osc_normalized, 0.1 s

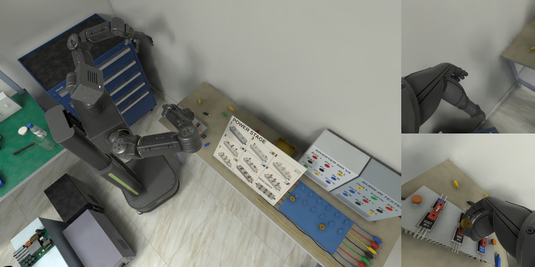R 443 -93 68, 0 0 -100, 100 5 0, 16, tips 8 26 103, 19 53 105, 3 57 105, -11 51 102, -23 53 92. L 448 332 312, 0 0 -100, -100 0 0, 81, tips 13 10 103, 18 -89 104, 3 -90 105, -11 -90 102, -24 -88 86. Base. Camera 174 -779 1211, 21 42 -88, 83 -56 -7

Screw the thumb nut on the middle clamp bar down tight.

[-0.001, 0.002, 0.000, 0.001, 0.003, -0.122, 0.98, 0.000, 0.000, 0.000, 0.000, 0.000, 0.000, 0.000, 0.000, 0.000, 0.000, 0.000, 0.000, 0.000, 0.000, 0.000, 0.000, 0.000, 0.000, 0.000, 0.000, 0.000, -1.00, 0.000, 0.000, 0.000, 0.000, 0.000, 0.000, 0.000, 0.000, 0.000, 0.000, 0.000, 0.000, 0.000, 0.000, 0.000, 0.000, 0.000, 0.000]
